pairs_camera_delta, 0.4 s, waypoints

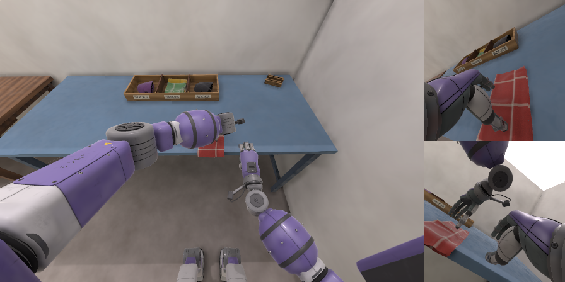R 128 52 616, 0 -24 97, 0 -97 -24, 39, tips 15 20 124, 21 74 125, 4 74 125, -13 74 122. L 0 -45 711, -4 51 86, 50 75 -43, 85, tips 15 -1 125, 21 -99 126, 4 -101 126, -12 -99 122. Base. Head 0 54. Camera 599, 0 -59 -81

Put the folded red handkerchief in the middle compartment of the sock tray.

R: position x=-11 y=-2 z=+3 rotation rx=+0.0 ry=-1.3 rz=-1.9 grip=+7 thumb thumb_x=+0 thumb_y=-4 thumb_z=+0 index index_x=+0 index_y=+2 index_z=+0 middle middle_x=+0 middle_y=+4 middle_z=+0 ring ring_x=+0 ring_y=+3 ring_z=+0 | L: position x=-20 y=+12 z=-20 rotation rx=+8.3 ry=+3.9 rz=+10.5 grip=-2 thumb thumb_x=+0 thumb_y=+2 thumb_z=+0 index index_x=+0 index_y=+3 index_z=+0 middle middle_x=+0 middle_y=+5 middle_z=+0 ring ring_x=+0 ring_y=+2 ring_z=+0 | base forward=+0 left=+0 turn_left=+0.0 | head pan=-0.1 tilt=+0.0
